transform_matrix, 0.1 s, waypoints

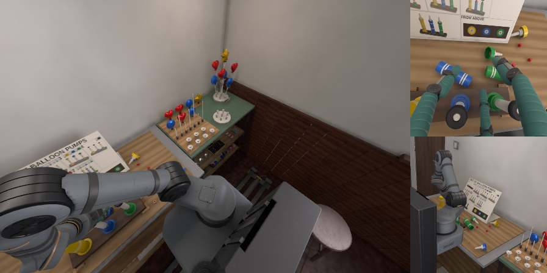R 448 357 167, 60 -16 -78, 51 -68 53, 76. Base. Camera -5 115 846, 45 -44 -78, -70 -71 0
matrix: 0.617 0.507 0.602 0.448 0.714 -0.682 -0.157 0.357 0.331 0.527 -0.783 0.167; gripper: 0.076
base: 0.000 0.000 0.000

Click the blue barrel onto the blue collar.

matrix: 0.781 0.446 0.436 0.481 0.557 -0.813 -0.166 0.349 0.280 0.373 -0.884 0.150
base: 0.000 -0.001 0.000
